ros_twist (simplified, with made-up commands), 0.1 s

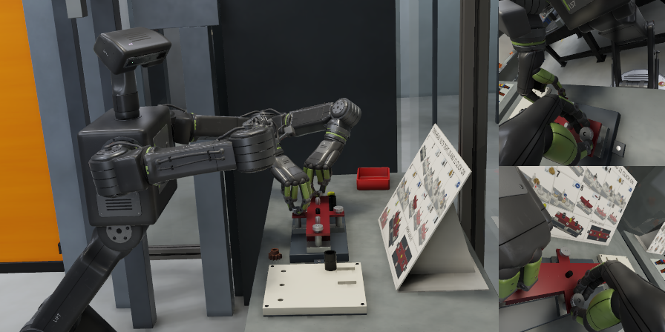R 433 4 90, 1 1 -100, 77 -64 0, 16, tips 15 31 125, 24 62 126, 5 61 124, -10 43 56, -22 42 51. L 488 128 92, 0 2 -100, 67 74 1, 16, tips 15 -32 124, 24 -64 126, 6 -62 125, -10 -43 56, -22 -42 50. Base. Camera 525 -1689 703, -12 95 -28, 99 10 -7

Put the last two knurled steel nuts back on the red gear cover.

right_twist: {linear: {x: 0.000, y: 0.000, z: 0.000}, angular: {x: -0.01, y: 0.02, z: 0.04}}
right_gripper: {position: 0.003}
right_thumb: {thumb_x: -0.011, thumb_y: -0.072, thumb_z: 0.021}
right_index: {index_x: 0.006, index_y: 0.049, index_z: 0.010}
right_middle: {middle_x: 0.000, middle_y: 0.030, middle_z: 0.005}
right_ring: {ring_x: 0.000, ring_y: 0.000, ring_z: 0.000}
right_little: {little_x: 0.000, little_y: 0.000, little_z: 0.000}
left_twist: {linear: {x: -0.001, y: 0.004, z: -0.004}, angular: {x: 0.00, y: 0.00, z: 0.00}}
left_gripper: {position: 0.002}
left_thumb: {thumb_x: 0.003, thumb_y: 0.067, thumb_z: 0.016}
left_index: {index_x: 0.005, index_y: -0.049, index_z: 0.010}
left_middle: {middle_x: 0.000, middle_y: -0.036, middle_z: 0.010}
left_ring: {ring_x: 0.000, ring_y: 0.000, ring_z: 0.000}
left_little: {little_x: 0.000, little_y: 0.000, little_z: 0.000}
cmd_vel: {linear: {x: 0.000, y: 0.000}, angular: {z: 0.00}}
